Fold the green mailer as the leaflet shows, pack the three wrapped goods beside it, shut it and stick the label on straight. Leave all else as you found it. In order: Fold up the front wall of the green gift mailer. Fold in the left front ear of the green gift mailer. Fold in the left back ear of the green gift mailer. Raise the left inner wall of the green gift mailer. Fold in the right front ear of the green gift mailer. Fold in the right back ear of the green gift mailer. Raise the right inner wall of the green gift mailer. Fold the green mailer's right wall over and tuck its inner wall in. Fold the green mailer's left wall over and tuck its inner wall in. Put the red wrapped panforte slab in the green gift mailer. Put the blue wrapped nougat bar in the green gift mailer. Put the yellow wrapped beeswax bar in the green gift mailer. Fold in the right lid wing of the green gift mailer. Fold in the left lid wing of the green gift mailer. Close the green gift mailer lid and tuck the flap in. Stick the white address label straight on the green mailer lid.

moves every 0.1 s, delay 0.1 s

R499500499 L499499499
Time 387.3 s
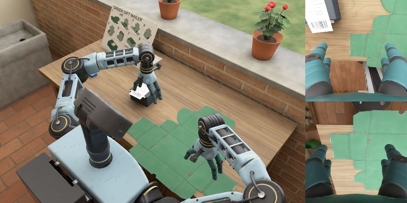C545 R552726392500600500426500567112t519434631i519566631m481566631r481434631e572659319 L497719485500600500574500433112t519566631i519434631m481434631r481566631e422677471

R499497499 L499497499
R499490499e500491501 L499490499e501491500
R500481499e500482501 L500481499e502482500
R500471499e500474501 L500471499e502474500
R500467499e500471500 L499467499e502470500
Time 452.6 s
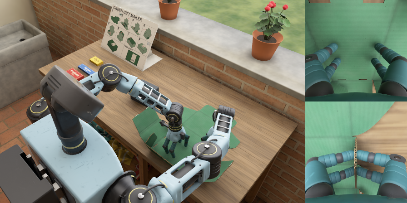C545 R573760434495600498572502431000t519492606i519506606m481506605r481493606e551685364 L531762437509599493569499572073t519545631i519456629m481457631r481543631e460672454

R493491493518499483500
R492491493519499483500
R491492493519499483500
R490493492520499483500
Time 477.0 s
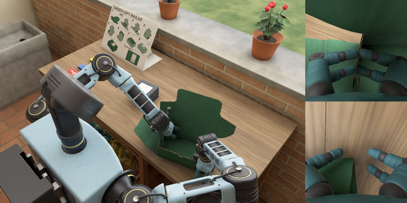C545 R561766403509600498452502412043t519470614i519529614m481529613r481471613e564673338 L520754455518587547592502462000t519511606i519497605m481493605r481506605e456661456

L501500500500500500500
Rr500500501
Lt500492495i500504497r500491495
Rr500499501
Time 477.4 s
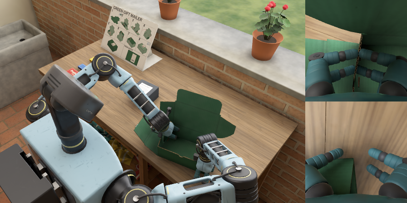C545 R560766403508600498452502412043t519470614i519529614m481529613r481471613e564673338 L520754454518587547592502461000t519510606i519496605m481493606r481506605e456661456

hold
L501500499500500500500
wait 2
Li500506495m500512490r500491494
hold
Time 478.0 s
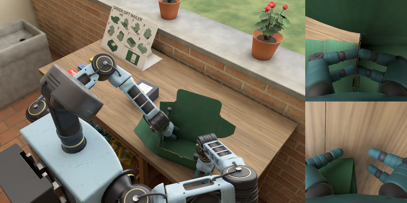C545 R560766403508600498452502413043t519470614i519529614m481529613r481471613e564673338 L520754454519587546591502460000t519510605i519496605m481493606r481506606e456661455

L501500499500500500500
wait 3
R501511493 Lt500496497i500504497m500507494r500495496
R500509494 Lt500499499i500501499m500501499r500499499
Lt500502500i500498500m500498500r500502500
Lt500501500i500499500m500499500r500501500
Lt500502500i500497500m500498500r500503500
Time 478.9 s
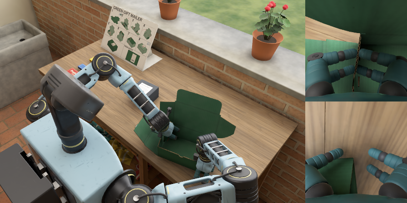C545 R560765403508600497451502413043t519470614i519529614m481529613r481471613e564673338 L520754454519587546592502460001t519511606i519494606m481491606r481508606e456661456

Lt500502500m500498500
Lt500502500r500503500
Lt500502500r500501500
hold
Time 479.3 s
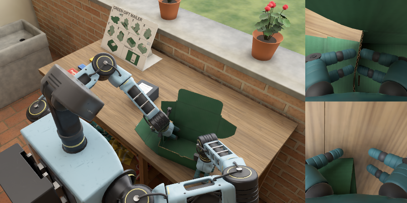C545 R560765402508600497451501413043t519470614i519529614m481529613r481471614e564673338 L520754454519587546592502460006t519514606i519492606m481489606r481510606e456661456

L501500499t500503500i500493501m500496500r500505501
Lt500502501i500492502m500495501r500506502
Lt500502502i500492502m500495502r500506502
Li500495502m500496502r500504502
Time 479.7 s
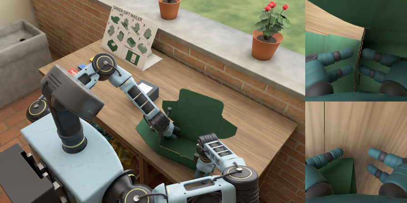C545 R560765402507600497451501413043t519470614i519529614m481529613r481471614e564673338 L520754454519587546592502460016t519517607i519485607m481485607r481515607e456661456

L500497498500498500500
L494482492499495500500
L486464486496492499500t500503501i500497501m500497501r500503501
L476450482489486496500
